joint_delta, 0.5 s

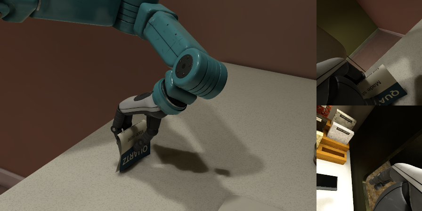R joints 113 5 -95 95 -110 85 -88, 483 52 214, 0 0 -100, 100 0 0, 96, tips 15 -12 123, 21 106 124, 4 106 125. L joints -49 71 44 107 107 -115 -134, 168 476 44, -11 -8 -99, 78 61 -14, 0, tips 16 -42 122, 21 -56 124, 5 -57 124. Torso joints 344. Camera 855 221 470, -83 36 -42, 39 92 3

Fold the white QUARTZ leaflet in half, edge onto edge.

R501500501500501501500500 L430675346355710516391500t500498499i500502500m500500500
